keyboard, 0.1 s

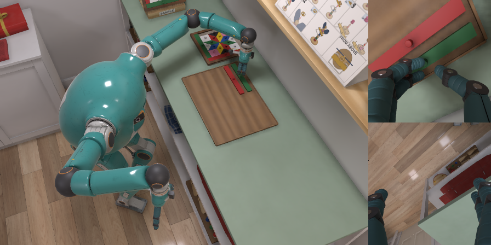R -91 1196 472, 0 100 0, 26 0 96, 126, tips 0 -75 146, 12 74 147, -12 74 147. L 282 1387 1281, -1 100 0, 29 0 96, 14, tips 0 16 145, 12 -15 146, -12 -15 146. Base. Camera 1443, -1 82 57, 100 1 0

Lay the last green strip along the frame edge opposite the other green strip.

L> s1 x1
